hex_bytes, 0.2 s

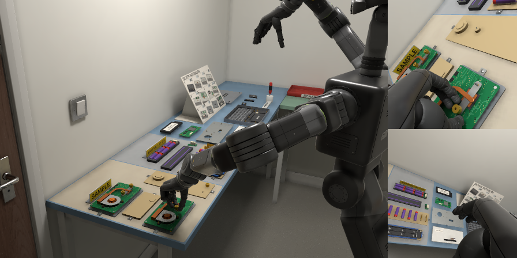R 285 173 1333, 0 100 0, -70 0 71, 96, tips 15 -12 123, 21 106 124, 4 106 125, -13 107 122, -28 104 102. L -41 687 1011, 1 100 -1, 69 -1 -72, 18, tips 15 -30 124, 24 -63 125, 6 -63 125, -10 -41 66, -21 -39 59. Base. Camera 725, 1 37 93, 100 -3 0

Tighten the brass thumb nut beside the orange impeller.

8008008008008008000008008008008008008008008008008008008008008008008028028047FA8075BFCF9800800800800800800800800800800800800800800800800800800
